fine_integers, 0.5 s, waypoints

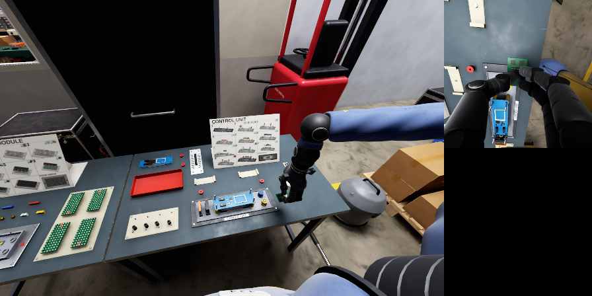R 463 -382 127, 1 0 -100, -100 0 -1, 3, tips 0 -14 175, 15 12 177, -15 11 177. Base. Head -12 43. Camera 134 -26 782, 72 -14 -68, -20 -98 -1
46262,-38248,12747,-22213,22160,-91,266,0,-1358,17549,1517,1167,17674,-1517,1150,17723,0,0,0,-2015,7494

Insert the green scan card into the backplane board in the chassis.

51153,-20903,13586,-22104,22431,-75,34,0,-802,17293,1517,776,17500,-1517,765,17579,1,-6,-10,-2035,7497
